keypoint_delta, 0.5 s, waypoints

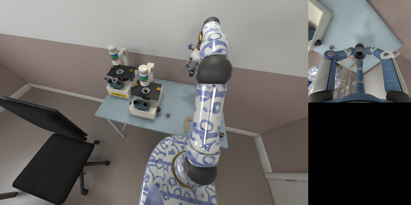R 260 449 566, -1 100 1, 100 2 -7, 26, tips 0 -21 146, 18 10 146, -18 11 145. Base. Camera 717, 0 83 56, 100 0 0

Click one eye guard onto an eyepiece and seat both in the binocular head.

R442458459521501502489499518t500524487i470483479m529483480 B500499500
